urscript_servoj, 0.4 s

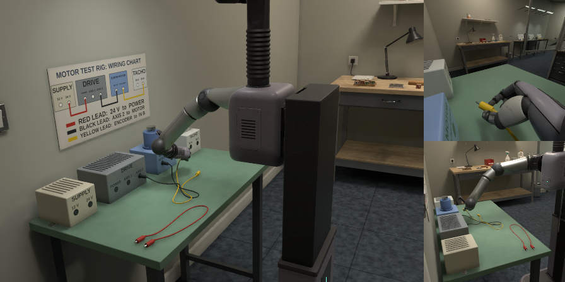R joints 88 20 31 54 81 82 23, 559 -379 61, 45 -62 -64, -80 -59 0, 4, tips 13 27 104, 13 51 105, 6 37 56, -9 35 50. Torso joints 845. Base. Camera -355 1034 660, 45 -84 -30, -88 -47 -3
servoj([1.5308, 0.3529, 0.5332, 0.9342, 1.4195, 1.4350, 0.4040])
rq_move(242)
set_thumb([0.013, 0.027, 0.104])
set_index([0.013, 0.051, 0.105])
set_middle([0.006, 0.037, 0.056])
set_ring([-0.009, 0.035, 0.050])
set_torso([0.845])
set_base([0.000, 0.000, 0.0000])

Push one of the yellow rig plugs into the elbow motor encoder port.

servoj([1.7582, 0.4848, 0.3545, 1.3557, 1.0126, 1.1325, 0.4509])
rq_move(255)
set_thumb([0.013, 0.031, 0.103])
set_index([0.013, 0.047, 0.104])
set_base([0.000, 0.000, 0.0005])
